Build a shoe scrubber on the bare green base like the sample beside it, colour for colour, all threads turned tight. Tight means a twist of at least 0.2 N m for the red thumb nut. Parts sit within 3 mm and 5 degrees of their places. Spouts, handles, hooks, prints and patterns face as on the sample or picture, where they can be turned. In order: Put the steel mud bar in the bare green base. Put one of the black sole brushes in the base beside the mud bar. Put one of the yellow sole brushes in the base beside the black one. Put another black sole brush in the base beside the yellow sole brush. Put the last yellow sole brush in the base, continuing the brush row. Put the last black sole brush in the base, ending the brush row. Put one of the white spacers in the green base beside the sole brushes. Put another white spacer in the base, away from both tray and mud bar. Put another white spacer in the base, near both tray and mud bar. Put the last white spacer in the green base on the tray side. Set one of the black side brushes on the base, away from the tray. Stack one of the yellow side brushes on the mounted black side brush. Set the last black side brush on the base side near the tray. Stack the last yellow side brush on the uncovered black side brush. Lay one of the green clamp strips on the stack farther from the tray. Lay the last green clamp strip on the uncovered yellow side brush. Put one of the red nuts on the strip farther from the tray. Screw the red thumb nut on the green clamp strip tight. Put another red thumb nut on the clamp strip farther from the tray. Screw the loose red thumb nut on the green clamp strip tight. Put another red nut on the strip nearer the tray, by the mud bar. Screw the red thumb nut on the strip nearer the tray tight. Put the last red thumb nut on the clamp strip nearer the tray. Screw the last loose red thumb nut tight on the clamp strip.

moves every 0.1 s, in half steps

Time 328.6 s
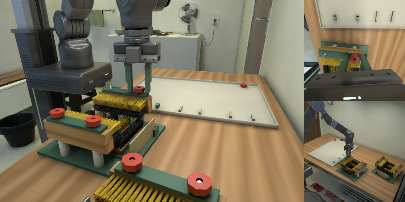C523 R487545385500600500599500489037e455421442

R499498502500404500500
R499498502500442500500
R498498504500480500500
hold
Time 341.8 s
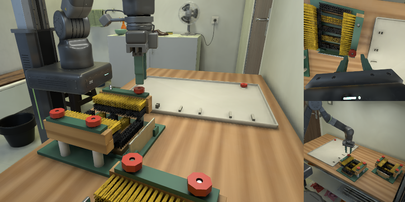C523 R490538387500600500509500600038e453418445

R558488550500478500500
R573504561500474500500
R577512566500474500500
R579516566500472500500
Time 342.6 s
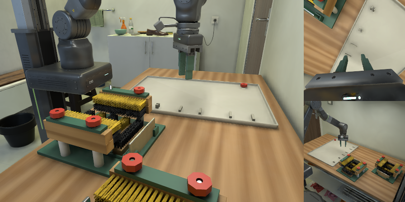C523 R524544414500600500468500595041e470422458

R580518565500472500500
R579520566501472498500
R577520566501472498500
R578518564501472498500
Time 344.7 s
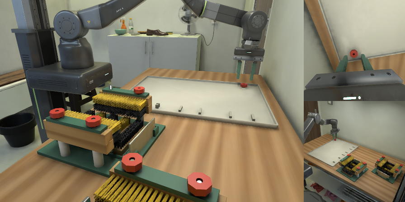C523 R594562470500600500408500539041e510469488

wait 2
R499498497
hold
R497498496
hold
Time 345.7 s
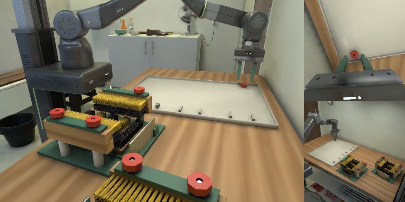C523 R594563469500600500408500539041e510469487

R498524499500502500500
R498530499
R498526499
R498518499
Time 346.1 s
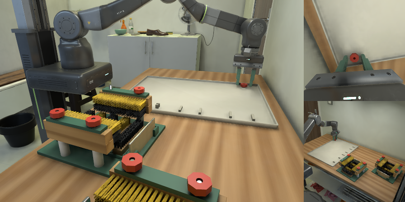C523 R595569469500600500408500540041e511473487

hold
hold
R498498499501500498474
hold
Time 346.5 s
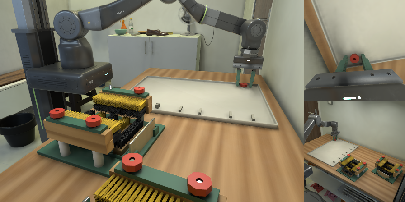C523 R595570469500600500408500540041e512473487

hold
hold
hold
hold
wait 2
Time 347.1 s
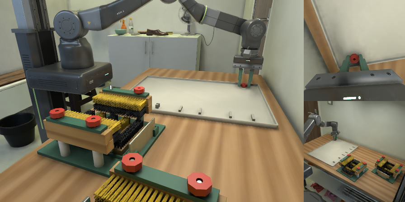C523 R595570469500600500408500540026e512473487

R496486498
R496474498
R489458495500498500500
R477452489500494500500
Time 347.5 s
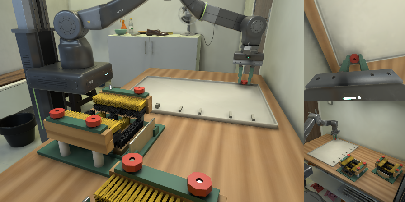C523 R594565469500600500408500539026e510469487

R455458474500488500500
R430472460499482502500
R415478451500478500500
R410480446500476500500
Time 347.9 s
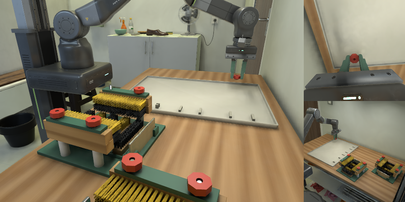C523 R583559462500600500404500530026e503453483

R410480446500474500500
R410482448499474502500
R408480447499476502500
R410480448499476502500
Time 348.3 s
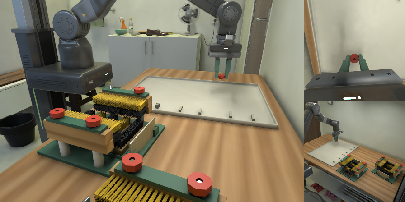C523 R560555449500600500400500508026e492439476

R410480448500476500500
R410482448500476500500
R410480448499474502500
R410480448499474502500
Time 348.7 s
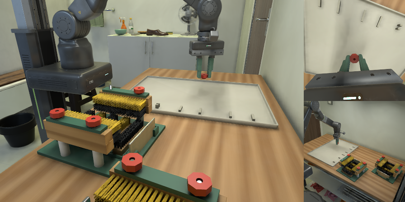C523 R541550437500600500401500489026e481428470

R410480448500476500500
R410482448500476500500
R410482448499476502500
R410480448499476502500
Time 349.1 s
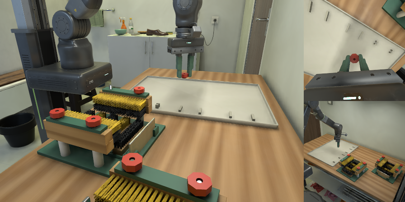C523 R521547426500600500405501470026e470420464

R410480448500474500500
R411482449500474500500
R411482449499476502500
R410480448499476502500
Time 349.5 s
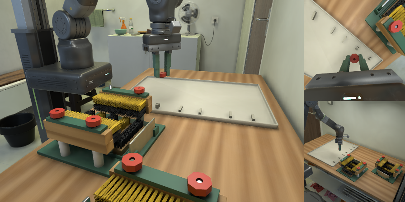C523 R501543414500600501412501452026e458415459

R410480448499476502500
R409482450497476501500
R410482451498474499500
R413482450500474500500
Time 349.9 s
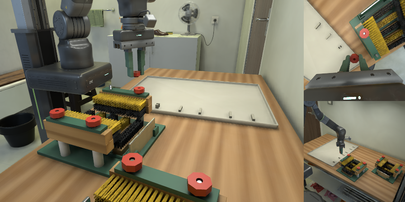C523 R481539403501600500423501436026e447411455

R421490456499478502500
R433498464499482502500
R457506475499488502500
R477510487499494502500
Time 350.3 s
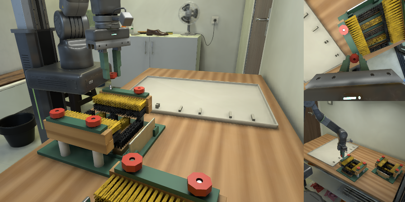C523 R467538394500600500432500426026e441410450

R491508496
hold
hold
hold
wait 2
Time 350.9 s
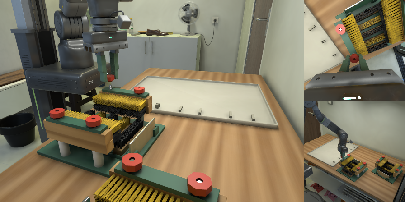C523 R466539393500600500433500426026e441411449

R502498505
hold
hold
hold
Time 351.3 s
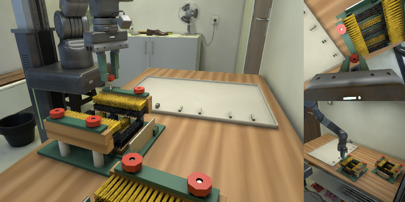C523 R466539394500600500433500426026e441411450

R498508504
R497514505
R497516505
R498514504
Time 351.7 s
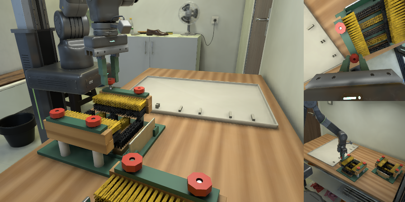C523 R466542394500600500433500426026e442412448

R499516502
R499516502501500498500
R498510504
hold
hold
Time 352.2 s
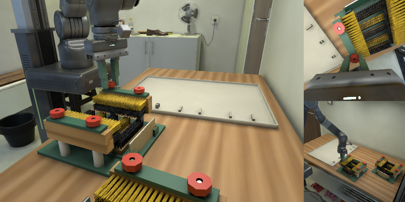C523 R466544394500600500433500426026e443413447

R498504504500542500500
R498504504500584500500
R498504504500598500500
R498504504500598500500
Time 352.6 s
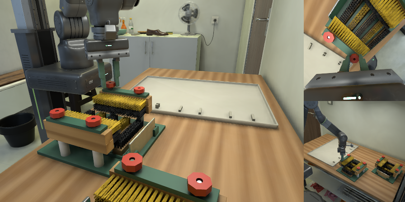C523 R466544394500600500406500466026e444413447

R498504504500598500500
R498504504500600500500
R498504504500600500500
R498504504500600500500
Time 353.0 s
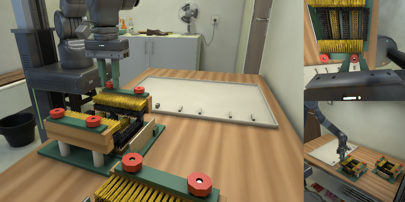C523 R466544394500600500408500539026e444413447

R498504504500600500500
R498504504501600498500
R498502504501600498500
R498502504500600500500
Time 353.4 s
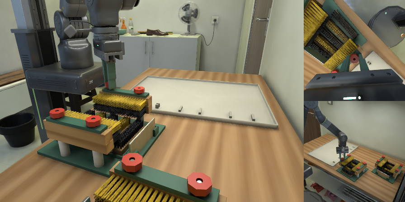C523 R466545394500600500452500587026e444413447

R498502504500600500500
R498502504501600498500
R498502504501600498500
R498502504500594500500
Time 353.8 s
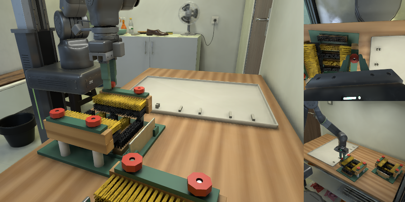C523 R466545394500600500533500594026e444413447

R498502504501558498500
R498502504501520498500
hold
hold
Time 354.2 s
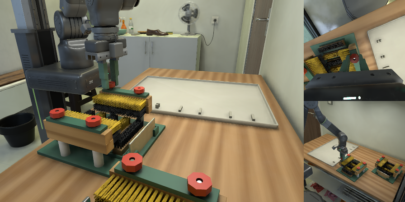C523 R466545394500600500556500583026e444413447

R498502504500502500511
hold
hold
R498502504
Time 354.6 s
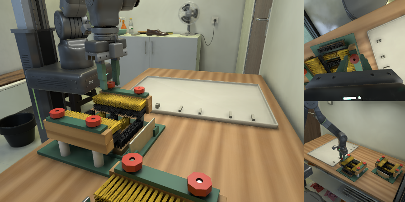C523 R466545394500600500557500582037e444413447

hold
hold
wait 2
R499498502500456500500
R499498502500412500500
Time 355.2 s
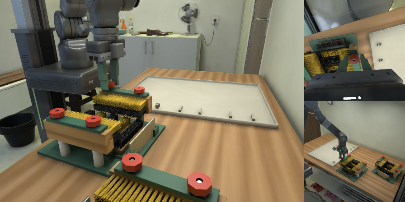C523 R466545394500600500537500593037e444413447

R499498502500398500500
R499498502500398500500
R499498502500398500500
R499498502500396500500
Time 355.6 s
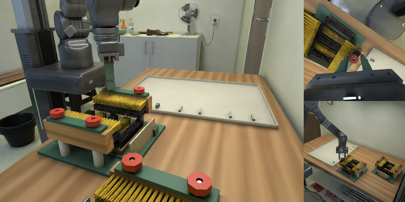C523 R466545394500600500460500592037e444413447

R499500502500396500500
R501500503500398500500
R501498503500398500500
R499498502500398500500
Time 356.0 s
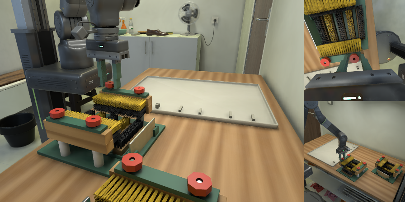C523 R466545394500600500407500537037e444413447

R499498502500398500500
R499498502500398500500
R499498502500396500500
R498498504500396500500
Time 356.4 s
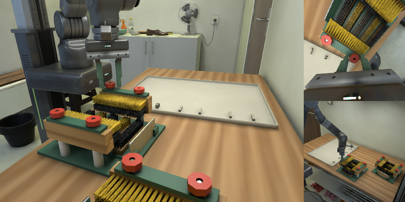C523 R466545394500600500405500469037e444413447

R498498504500398500500
R499498502500398500500
R499500502500398500500
R499500502500398500500
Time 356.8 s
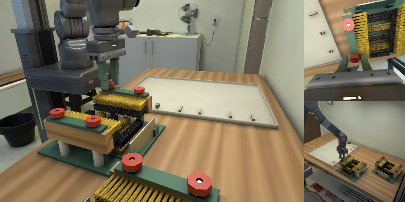C523 R466545394500600500454500411037e444413447

R499498502498398499500
R499498502498396499500
R499498502500396500500
R499498502500398500500
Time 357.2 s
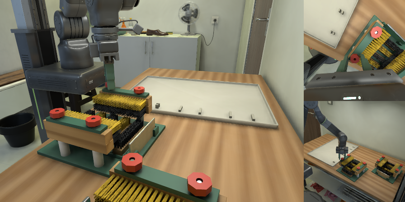C523 R466545394500600500540500408037e444413447

R499498502500398500500
R499498502500398500500
R499498502498398499500
R499498502498396499500
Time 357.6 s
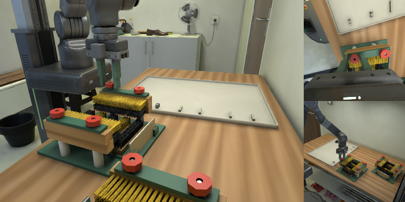C523 R466545394501600500593500463037e443413447

R499498502500396500500
R499498502500404500500
R499500502500442500500
R499500502500480500500
